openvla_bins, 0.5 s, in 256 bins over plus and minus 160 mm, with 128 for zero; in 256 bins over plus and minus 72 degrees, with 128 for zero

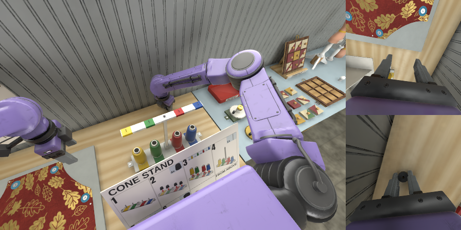R -29 -43 796, 14 41 90, 82 46 -34, 25. L -349 125 483, 0 59 81, -42 -73 54, 59. Base. Head -25 54. Camera 636, 0 -59 -81

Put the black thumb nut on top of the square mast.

128 105 76 128 124 123 0 128 128 128 128 128 128 161 128 128 128 128 128
